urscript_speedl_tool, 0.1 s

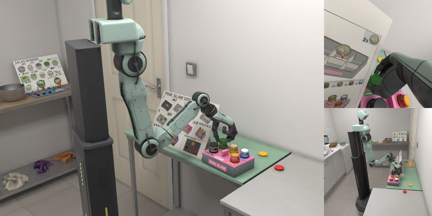R 287 781 1727, 0 100 1, 99 -1 15, 35, tips 20 28 148, 30 82 150, 7 83 149, -14 52 68. Base. Camera 891, -1 33 94, 100 4 0

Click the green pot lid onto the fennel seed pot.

speedl(in_tool([0.000, 0.000, 0.017, 0.00, 0.00, 0.00]), a=5)
rq_move(210)
set_thumb([0.000, 0.000, 0.000])
set_index([0.000, 0.000, 0.000])
set_middle([0.000, 0.000, 0.000])
set_ring([0.000, 0.000, 0.000])
set_base([0.000, 0.000, 0.00])
